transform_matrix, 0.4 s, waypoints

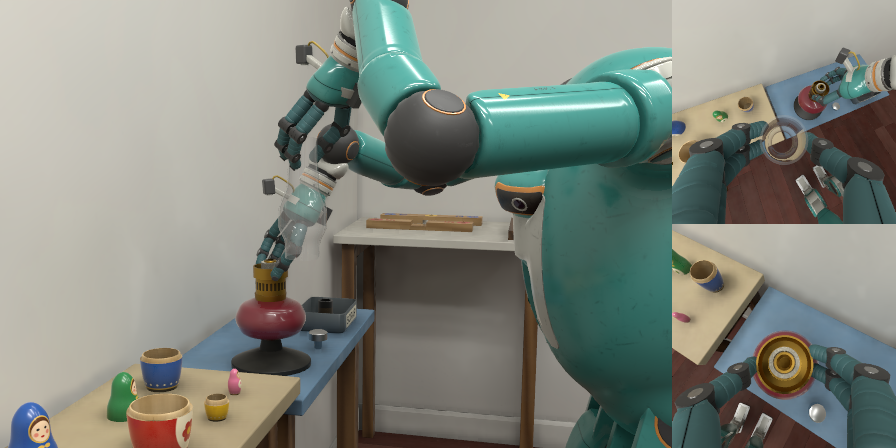R 545 -80 169, 45 20 -87, 43 -90 1, 51, tips 0 -34 145, 12 34 147, -12 34 147. L 459 116 371, 45 -29 -84, -54 -84 0, 34, tips 0 26 145, 12 -24 146, -12 -26 146. Base. Camera 286 1242 441, 11 -98 -15, -99 -11 0
right matrix: 0.787 0.426 0.446 0.545 0.376 -0.905 0.200 -0.080 0.489 0.010 -0.872 0.169; gripper: 0.051; thumb: 0.000 -0.034 0.145; index: 0.012 0.034 0.147; middle: -0.012 0.034 0.147
left matrix: 0.711 -0.537 0.454 0.459 -0.449 -0.844 -0.293 0.116 0.540 0.005 -0.841 0.371; gripper: 0.034; thumb: 0.000 0.026 0.145; index: 0.012 -0.024 0.146; middle: -0.012 -0.026 0.146
base: 0.000 0.000 0.000

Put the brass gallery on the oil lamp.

right matrix: 0.788 0.426 0.445 0.545 0.376 -0.905 0.201 -0.080 0.488 0.009 -0.873 0.181; gripper: 0.059; thumb: 0.000 -0.038 0.146; index: 0.012 0.035 0.147; middle: -0.012 0.035 0.147
left matrix: 0.711 -0.537 0.454 0.460 -0.449 -0.844 -0.293 0.116 0.540 0.005 -0.841 0.372; gripper: 0.020; thumb: 0.000 0.007 0.139; index: 0.012 -0.008 0.141; middle: -0.012 -0.010 0.142
